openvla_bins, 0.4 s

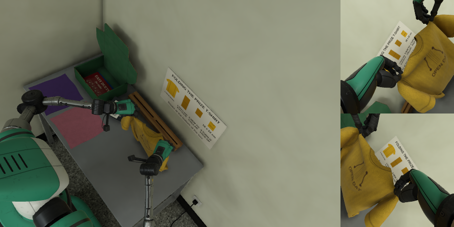R -29 176 1336, 20 24 95, 31 -94 17, 0, tips 15 46 121, 19 59 125, 5 57 125, -12 53 122, -27 54 109. L -190 5 1407, 19 22 96, -97 22 14, 0, tips 18 -47 122, 27 -56 125, 4 -54 125, -12 -50 122, -27 -52 109. Base. Camera 1534, 19 -53 -82

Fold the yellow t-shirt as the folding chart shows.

154 97 112 120 117 91 0 128 128 128 128 128 128 128 128 128 128 128 128 128 128 128 155 96 111 136 136 166 1 128 128 128 128 128 128 128 128 128 128 128 128 128 128 128 128 128 128
